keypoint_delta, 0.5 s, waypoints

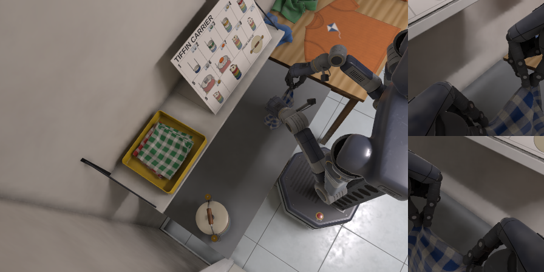R 235 1260 680, -21 95 -24, -94 -14 30, 0, tips 14 38 125, 26 46 124, 6 50 125, -10 43 56, -22 42 51. L 168 1261 580, 10 96 25, 61 14 -78, 0, tips 15 -39 126, 25 -51 126, 2 -49 124, -10 -43 56, -22 -42 51. Base. Camera 1484, -12 93 34, 99 13 0

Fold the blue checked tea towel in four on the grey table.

R500476500504500499495499502t504523491i495492497m499490495r500499500l500500500 L499476500500500500500500500t503474489i495513494m503509495r500500500l501501501 B500501500
